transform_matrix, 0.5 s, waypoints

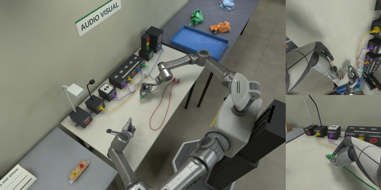R 644 7 72, -7 64 -77, 99 13 1, 0, tips 19 51 131, 16 72 136, 7 48 68, -11 46 60. L 562 273 157, 30 -95 -8, 3 -7 100, 11, tips 17 -31 122, 18 -71 123, 7 -47 80, -11 -44 71. Base. Camera 165 724 1206, 34 -50 -79, -83 -56 0
right matrix: -0.104 0.992 -0.073 0.644 0.760 0.127 0.638 0.007 0.642 0.011 -0.767 0.072; gripper: 0.000; thumb: 0.019 0.051 0.131; index: 0.016 0.072 0.136; middle: 0.007 0.048 0.068; ring: -0.011 0.046 0.060
left matrix: 0.954 0.029 0.299 0.562 0.300 -0.072 -0.951 0.273 -0.007 0.997 -0.077 0.157; gripper: 0.011; thumb: 0.017 -0.031 0.122; index: 0.018 -0.071 0.123; middle: 0.007 -0.047 0.080; ring: -0.011 -0.044 0.071
base: 0.000 0.000 0.000

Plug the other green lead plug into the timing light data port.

right matrix: 0.454 0.884 -0.111 0.678 0.618 -0.222 0.754 -0.112 0.642 -0.411 -0.647 0.076; thumb: 0.023 0.068 0.123; index: 0.019 0.052 0.131; ring: -0.011 0.046 0.061
left matrix: 0.954 0.029 0.299 0.562 0.300 -0.073 -0.951 0.273 -0.006 0.997 -0.078 0.157; gripper: 0.012; index: 0.018 -0.069 0.123
